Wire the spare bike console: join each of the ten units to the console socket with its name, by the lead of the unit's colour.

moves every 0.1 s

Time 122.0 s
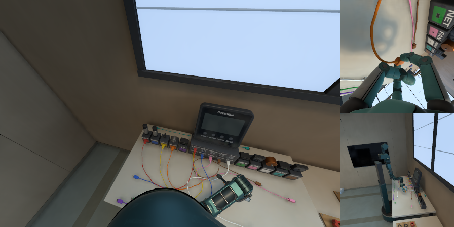C545 R599694283566574514573433514025t500530607i514508650m486508650e515649248 E492545

R469499508500482499500
R469499508500482499500
R471498510500482500500
R473497513501482500500
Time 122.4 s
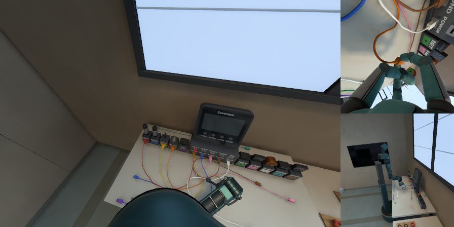C545 R586694288560574531566432533025t500530606i514508650m486508650e506651243 E492545

R476495517501482499500
R478493519500482499500
R481491521500482500500
R483490523500482500500
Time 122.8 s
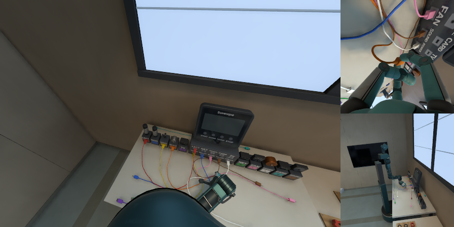C545 R575691296550573547554431549025t500530607i514508650m486508650e502651242 E492545

R485489525500482500500
R487489526501482500500
R489490527501482499500
R490492528500482499500
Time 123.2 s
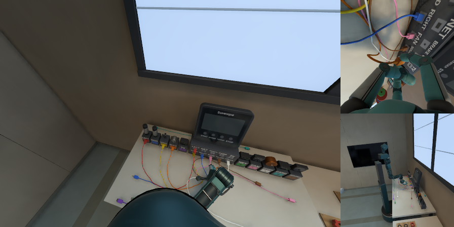C545 R569686308536572559538431561025t500530606i514508650m486508650e505651245 E492545

R494497530500482500500
R498502531501483500500
R503506529501487500500
R506508524500492500500
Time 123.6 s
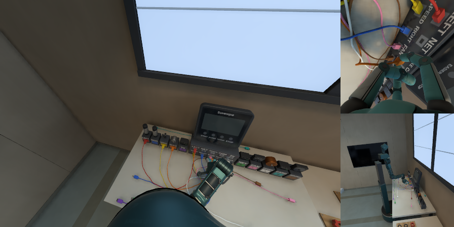C545 R567687321521572566522430568025t500530607i514508650m486508650e511649252 E492545

R504505514500496500500
hold
R500500500
R500500499
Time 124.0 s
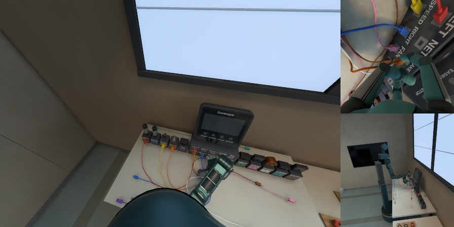C545 R568688324519572567520430569025t500530606i514508650m486508650e514648254 E492545

R501500500
R502500505501501501500
R504500510502501501500
R505500513502500501500
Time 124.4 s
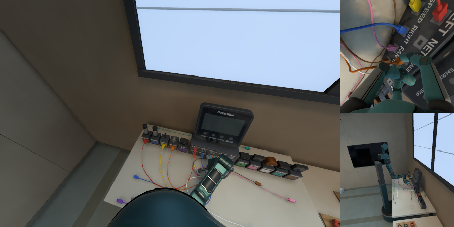C545 R569688327519571568521430568025t500530607i514508650m486508650e515648255 E492545

R505500514501500501500
R504500513501500504500
R504500513502500505500
R504501513500500497500
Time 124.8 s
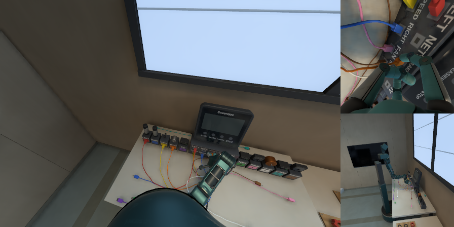C545 R571688331515571569525430567025t500530606i513508649m485508649e519646260 E492545

R504500513498500490500
R504500513500500497500
R505500513503500507500
R505501513502500501500
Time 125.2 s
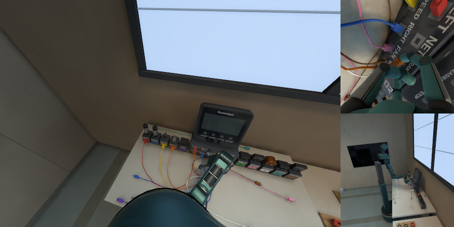C545 R571688332517571568524430567025t500529607i513508648m485508649e519646260 E492545

R504501512499500491500
R503500509499500494500
R502500507501500502500
R503500506
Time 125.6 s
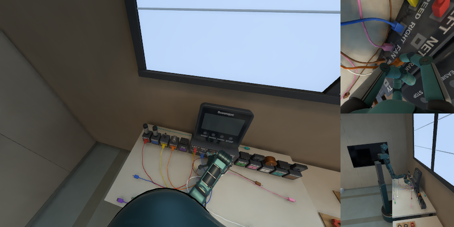C545 R571688331520571568521429567025t500530606i513508648m485508649e517647259 E492545

hold
hold
hold
R503501510502500504500
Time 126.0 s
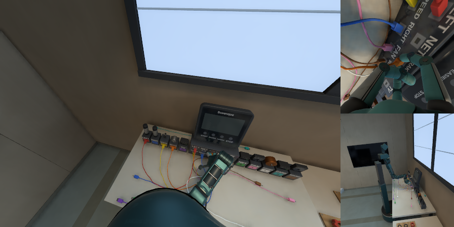C545 R571688331519571568522429567025t500530606i514508649m485508649e517647259 E492545

R504501512502500506500
R504501513500499498500
R503501511497499490500
R503500511500500497500
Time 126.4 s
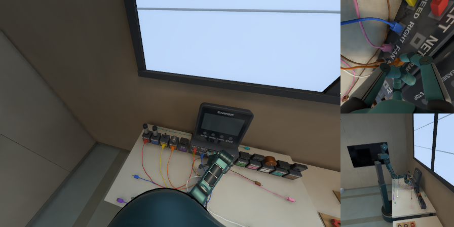C545 R571688333520571568520430568025t500530606i514508649m486508649e517647260 E492545

R504500511503500507500
R504500511501500501500
R503500511498500491500
R503500511499500494500
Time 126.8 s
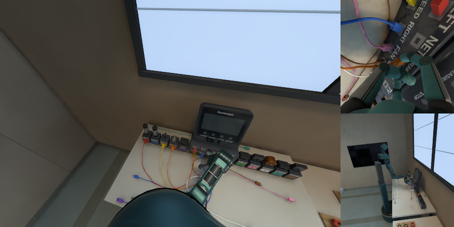C545 R571688333520571568520429568025t500530606i514508648m485508649e517647260 E492545

R504500511501500502500
hold
hold
R502499505501500500500
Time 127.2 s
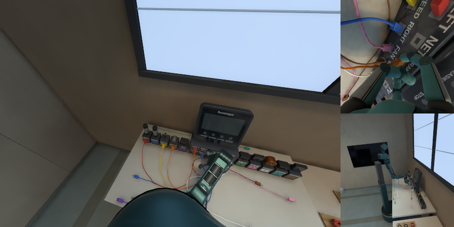C545 R571688333519571568522430568025t500530607i513508648m485508649e518646261 E492545

R500499500
R500499500
hold
hold
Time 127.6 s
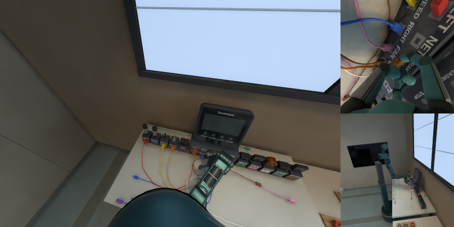C545 R570688330519571568522429567025t500530606i513508649m485509649e517647257 E492545

Ri511506498m488507499
Ri510506498m490506498
Ri510506497m490506497
Ri509505501m493504501
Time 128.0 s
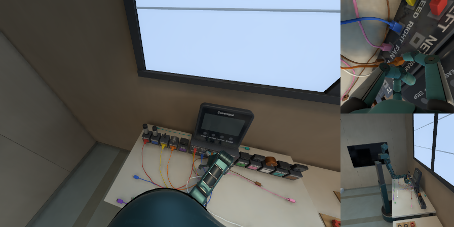C545 R571688331519570568522429567038t500529607i522513646m477513647e517647258 E492545

Ri502501504m499500504
Ri498499504m503498504
Ri497498504m504498503
Rm503498502
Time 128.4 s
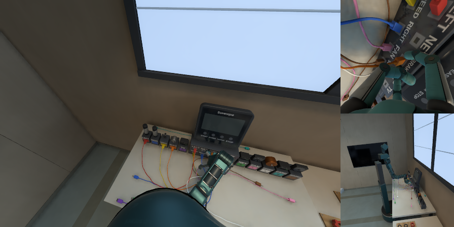C545 R571688331519570568522429567039t500530606i523514651m477514651e517647258 E492545

hold
hold
hold
R496493485500499499500
R492486471500497499500
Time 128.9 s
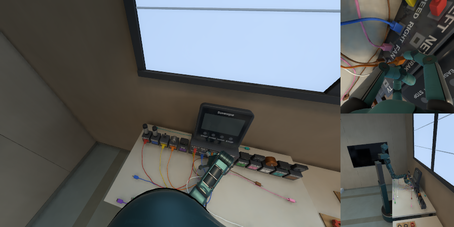C545 R570687328519571568521429567038t500530606i523513652m478513652e516647256 E492545

R491482463500493496500i499500501
R491482462499488493500
R490487461499486492500
R488494462499485492500
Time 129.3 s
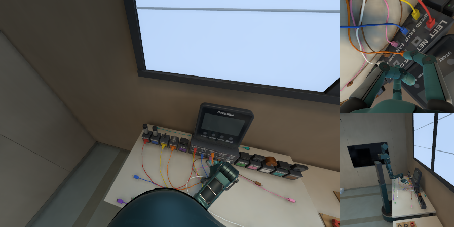C545 R566680313514570570504429570037t500529607i522513653m478513652e509650247 E492545

R486507465499485492500
R485518468499486492500
R486522471499487493500
R488520476499489494500
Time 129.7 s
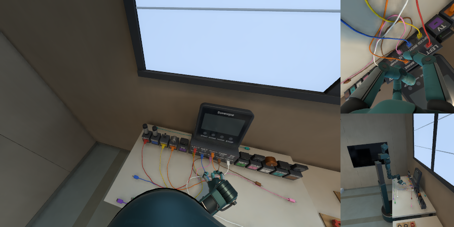C545 R560685298507569572481430569037t500530606i522513653m478513652e497651238 E492545

R492512486499494496500
R497504496499498499500
hold
hold
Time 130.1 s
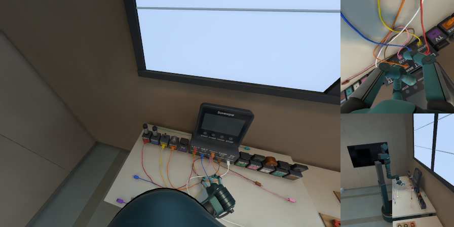C545 R558688295505570571475432569037t500530606i522513653m478513652e493651237 E492545

hold
B495500495
B485500487
R500500498 B474501477
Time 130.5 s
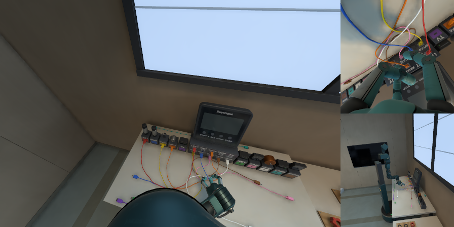C546 R558689294505570571475432569037t500530607i522513653m478513652e494651235 E492545

B464501467
R502499495 B455502460
B447502454
R500499498 B441503449
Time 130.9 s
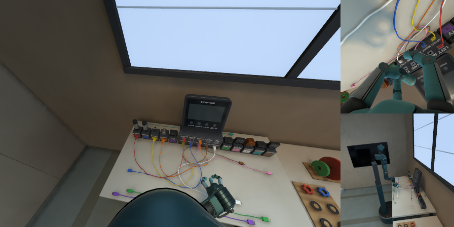C545 R558689294505570571476432569037t500530606i522513653m478513652e493651236 E492545

B436503445
B434504443
B432504441
B433504442
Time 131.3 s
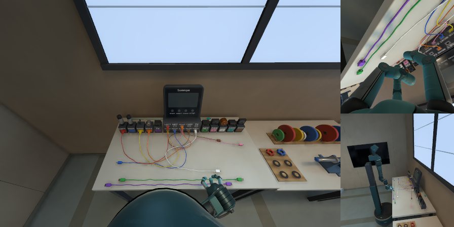C545 R558689294505570571476432569037t500529607i522513653m478513652e493651236 E492545

B435503445
B439503448
B445503452
B452502458
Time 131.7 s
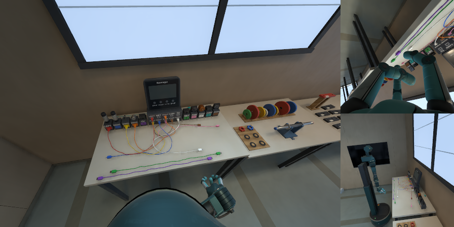C545 R558688295505570572476431568037t500530606i522513653m478513652e493651237 E492545

B461502467
B470501475
B480501484
R499501503 B491501493
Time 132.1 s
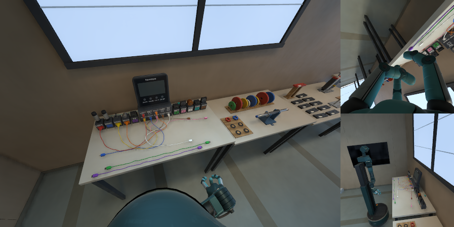C545 R558688295505570572476431568037t500529607i522513653m478513652e493651238 E492545

B503500493
B515500485
B527500470
B538499456
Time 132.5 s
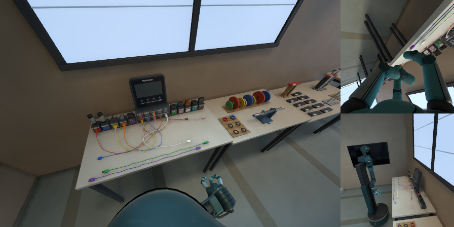C545 R558688295505570572475431568037t500530606i522513653m478513652e493651238 E492545

B548498444
B556497437
B561496432
R501500501 B564496429
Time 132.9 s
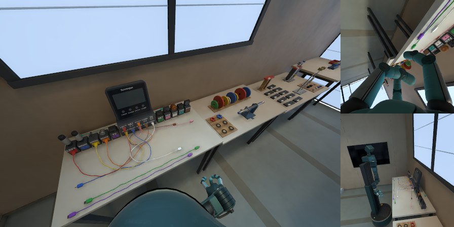C545 R558688295505570571475432569037t500530606i522513653m478513652e493651237 E492545

B566495428
B565495429
B561496434
B555496442
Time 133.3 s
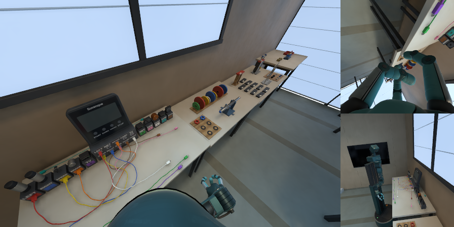C545 R558688294505570571475432569037t500530607i522513653m478513652e494651236 E492545

B548497450
B538498461
R500500498 B527498473
B515499484
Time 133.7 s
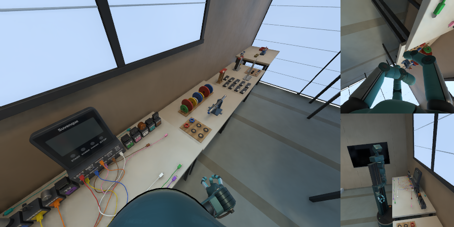C546 R558689294505570571475432569037t500530606i522513653m478513652e493651235 E492545

B506499499
B505499512
B511499523
R499500501 B518500535
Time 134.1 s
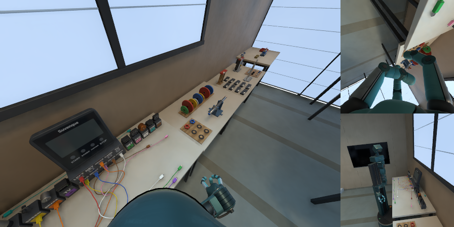C545 R557688295505570572476431568037t500529607i522513653m478513652e493651239 E492545

R499501505 B525500548
R499501506 B530501559
B535501569
B538502576
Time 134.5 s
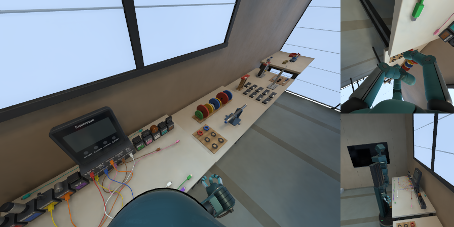C545 R557689295505570571476432569037t500530606i522513653m478513652e493651236 E492545

R498499499 B540503580
B541503583
B541503582
B540503580
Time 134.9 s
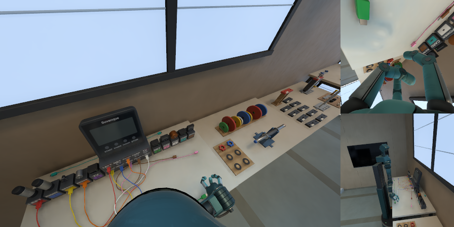C545 R557688295505570571475432569037t500529607i522513653m478513652e493651236 E492545

B538503576
B535503568
B531502559
R500500498 B526502549
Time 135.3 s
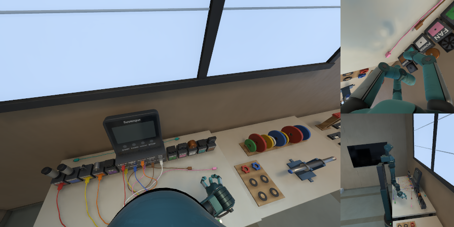C545 R557688295505570571475432569037t500530606i522513653m478513652e493651236 E492545

B520501538
B513501525
R501499498 B506501511
R501499497
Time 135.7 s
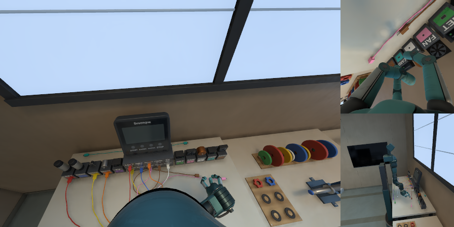C546 R557689294505570571475432569037t500530606i522513653m478513652e493651235 E492545

hold
hold
hold
hold
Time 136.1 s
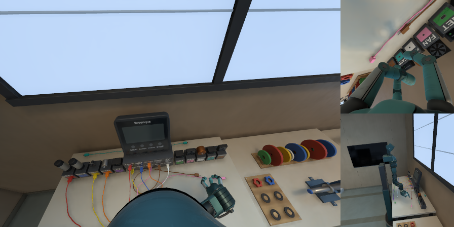C545 R557688295505570571475431569037t500530607i522513653m478513652e493651237 E492545

B500500500
R500499500e501504501
Re502509501
Re504513502
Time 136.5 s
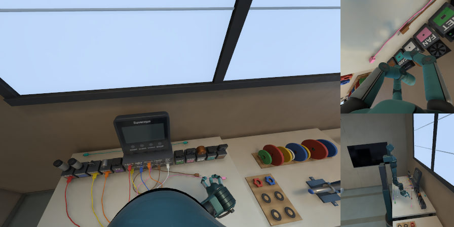C545 R557687295505570571476432569037t500530606i522513653m478513652e493651237 E492545

Re505516502
Re505517503
Re506516503
R500500500e505514502
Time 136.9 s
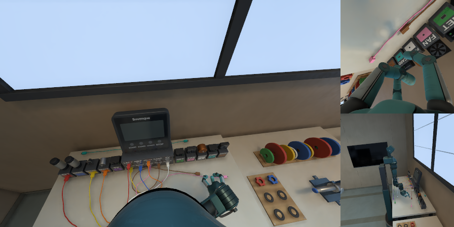C545 R558680295505570571475432569037t500529607i522513653m478513652e495651238 E492545

Re503509502
hold
hold
hold
hold
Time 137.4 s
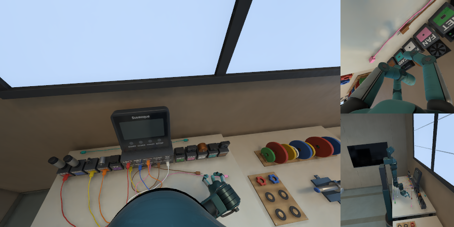C545 R557678295505570571475432569037t500530606i522513653m478513652e496651238 E492545

hold
R487506502497500503500
R473511504494501507500
R466514507494501506500
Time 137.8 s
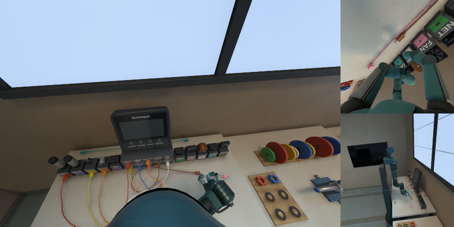C545 R550681296501574567480434573037t500530606i522513653m478513652e495651237 E492545

R467515509496501503500
R477514515498501502500
R489512519498500503500
R497507514
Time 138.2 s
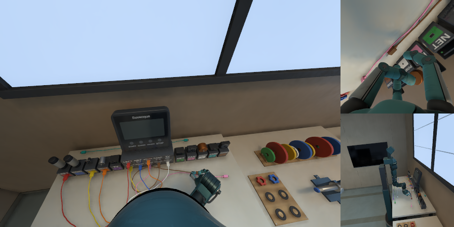C545 R542687302499577564483436575037t500530607i522513653m478513652e493651235 E492545

R500503505500500501500
hold
hold
hold
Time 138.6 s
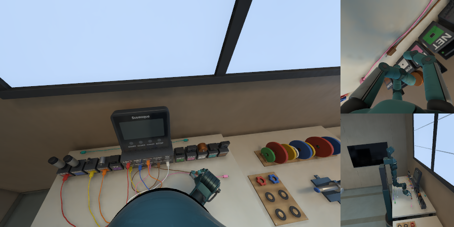C545 R542687303499576565483436575037t500530606i522513653m478513652e493651235 E492545

R500499500
R500500501500504500500
R500500502500511501500
R498499501500516502500
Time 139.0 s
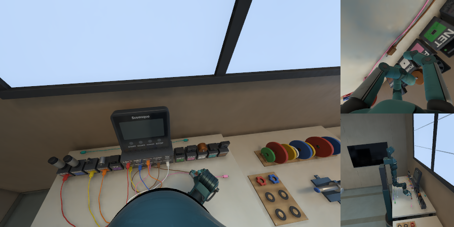C545 R541687303505576564492436576037t500529607i522513653m478513652e493651234 E492545

R497499501501517501500
R497499501502517500500
R497500501502517500500
R498500502503517501500
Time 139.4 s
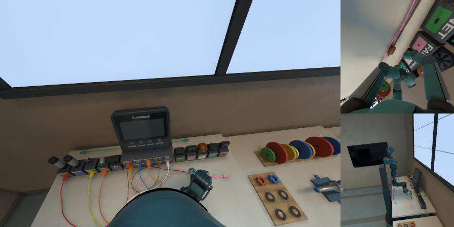C545 R541686303521575563512434574037t500530606i522513653m478513652e491651231 E492545

R498500502503517501500
R497500502503517501500
R497500502504517501500
R498499502504517502500
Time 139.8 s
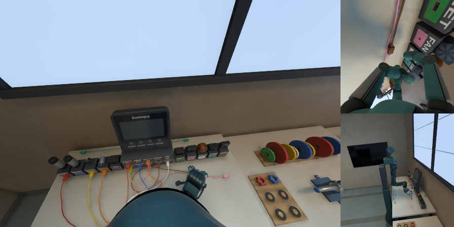C545 R540686304536572560531431565037t500530607i522513653m478513652e490650228 E492545

R499499502503517503500
R498500503503517503500
R498500503504517503500
R498500503503517503500
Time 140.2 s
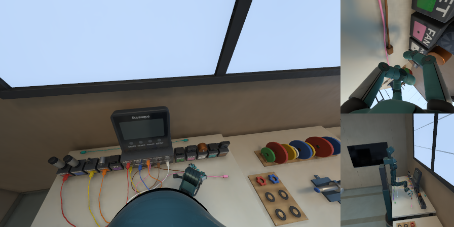C545 R540686305547571552549430551037t500530606i522513653m478513652e491650228 E492545

R499499503503517504500
R499499503503516504500
R499499503503516504500
R499499503502517505500
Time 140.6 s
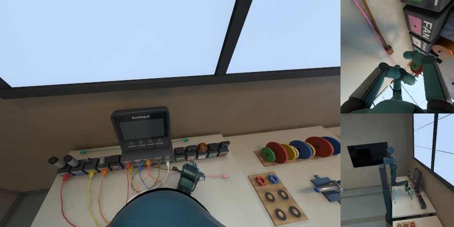C545 R539686306555572542564431534037t500530606i522513653m478513652e493651229 E492545

R499499503502517505500
R499499504501516505500
R499499504501516505500
R499499503501513504500
